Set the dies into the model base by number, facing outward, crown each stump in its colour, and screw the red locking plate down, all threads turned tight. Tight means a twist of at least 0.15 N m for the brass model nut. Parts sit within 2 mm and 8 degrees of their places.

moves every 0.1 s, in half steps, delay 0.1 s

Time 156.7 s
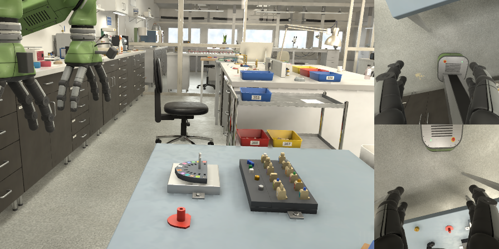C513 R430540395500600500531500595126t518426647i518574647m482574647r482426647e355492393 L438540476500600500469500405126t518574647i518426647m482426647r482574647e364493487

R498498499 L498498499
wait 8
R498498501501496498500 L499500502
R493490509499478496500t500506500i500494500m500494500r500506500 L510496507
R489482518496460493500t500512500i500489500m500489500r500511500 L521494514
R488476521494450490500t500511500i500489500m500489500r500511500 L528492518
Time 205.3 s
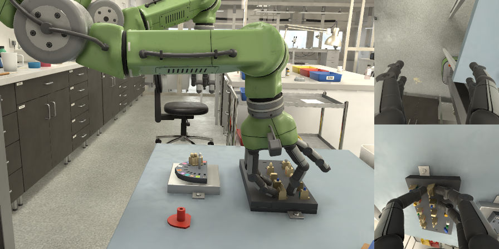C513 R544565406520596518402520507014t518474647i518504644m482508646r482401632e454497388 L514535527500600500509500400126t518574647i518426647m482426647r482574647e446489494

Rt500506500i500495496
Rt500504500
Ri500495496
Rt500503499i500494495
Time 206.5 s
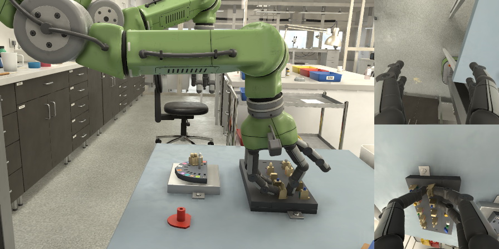C513 R544565406521596518402520507008t518476647i518501641m482508646r482401632e454497388 L514535527500600500509500400126t518574647i518426647m482426647r482574647e446489494

R498464499
R496442501500502500500
R490432506501506498500
R466438524501510498500
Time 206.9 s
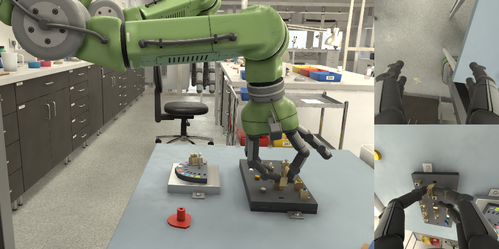C513 R543557406521596518402520508008t518476647i518501641m482508646r482401632e453496388 L514535527500600500509500400126t518574647i518426647m482426647r482574647e446489495

R437458545499512498500
R417478558498512499500
R409492564501514498500
R409500564501514498500
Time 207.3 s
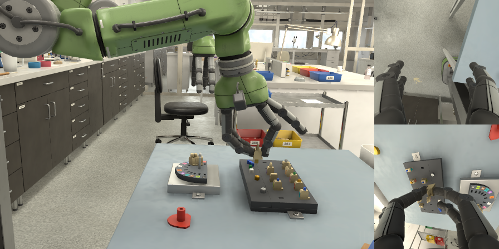C513 R531549416524596515404522516008t518476647i518501641m482508646r482401632e443496388 L514535527500600500509500400126t518574647i518426647m482426647r482574647e446489495

R409502564501514498500
R414502563500512500500
R414502561500512500500
R423506553502512499500
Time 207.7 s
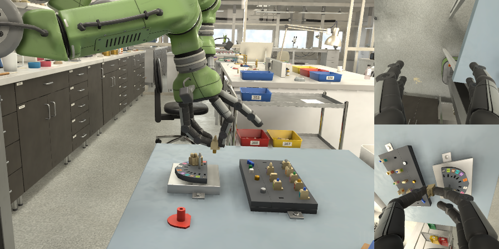C513 R513549429527595512406524525008t518476647i518501641m482508646r482401632e430496384 L514535527500600500509500400126t518574647i518426647m482426647r482574647e446489495

R433514545502510499500
R456528529502508501500
R479538515500506500500
R495536505500504500500
